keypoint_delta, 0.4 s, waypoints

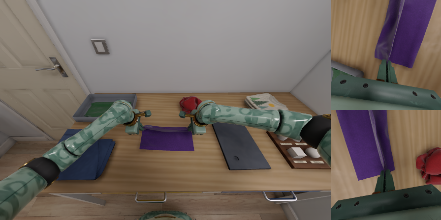R 135 515 360, -15 94 30, -1 -30 95, 2. L -131 512 361, 19 93 30, 0 30 -95, 2. Base. Head 0 46. Camera 599, 0 72 70, 100 0 0

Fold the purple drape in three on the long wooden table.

R500523467500494519500495509 L500525468501495518501495509 B500500500
